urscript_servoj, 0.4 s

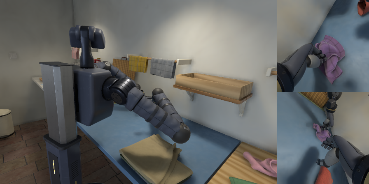R joints 23 56 -25 131 50 -72 12, 462 -214 107, 15 -6 -99, 80 60 8, 52, tips 15 13 124, 21 81 126, 4 80 125, -13 81 122, -27 83 109. L joints 101 -1 -139 64 137 -17 -11, 638 -65 39, 0 0 -100, -62 78 0, 0, tips 16 -50 122, 24 -52 126, 6 -46 124, -12 -47 122, -28 -49 109. Torso joints 657. Base. Camera -486 -649 556, 82 50 -27, 53 -84 5
servoj([0.4061, 0.9738, -0.4421, 2.2948, 0.8741, -1.2623, 0.2035]) # right
rq_move(116) # right
set_thumb([0.015, 0.013, 0.124]) # right
set_index([0.021, 0.081, 0.126]) # right
set_middle([0.004, 0.080, 0.125]) # right
set_ring([-0.013, 0.081, 0.122]) # right
set_little([-0.027, 0.083, 0.109]) # right
servoj([1.7658, -0.0229, -2.4329, 1.1136, 2.3886, -0.3037, -0.1997]) # left
rq_move(255) # left
set_thumb([0.016, -0.050, 0.122]) # left
set_index([0.024, -0.052, 0.126]) # left
set_middle([0.006, -0.046, 0.124]) # left
set_ring([-0.012, -0.047, 0.122]) # left
set_little([-0.028, -0.049, 0.109]) # left
set_torso([0.657])
set_base([0.000, 0.000, 0.0000])

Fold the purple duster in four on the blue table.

servoj([0.4634, 0.8947, -0.5139, 2.1964, 0.8203, -1.2752, 0.1578]) # right
rq_move(148) # right
set_thumb([0.015, 0.020, 0.124]) # right
set_index([0.021, 0.074, 0.126]) # right
set_middle([0.004, 0.074, 0.125]) # right
set_ring([-0.013, 0.074, 0.122]) # right
set_little([-0.027, 0.076, 0.109]) # right
servoj([1.7955, 0.0053, -2.4026, 1.1548, 2.3165, -0.3221, -0.1384]) # left
set_thumb([0.019, -0.076, 0.107]) # left
set_index([0.019, -0.033, 0.117]) # left
set_middle([0.005, -0.038, 0.119]) # left
set_little([-0.028, -0.050, 0.109]) # left
set_base([0.000, 0.000, -0.0004])
